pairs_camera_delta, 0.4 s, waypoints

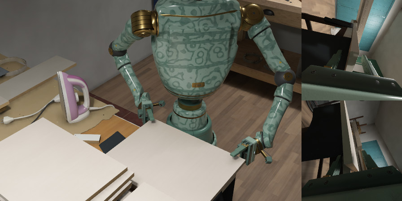R 4 112 1871, 22 54 -81, 1 -83 -55, 60. L 337 247 1666, -77 36 -53, -2 -84 -55, 60. Camera 1146, -1 -83 -56

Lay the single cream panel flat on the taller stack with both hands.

R: position x=+5 y=+11 z=-17 rotation rx=+0.1 ry=-0.1 rz=+0.0 | L: position x=-15 y=+7 z=-11 rotation rx=+0.1 ry=-0.1 rz=-0.1
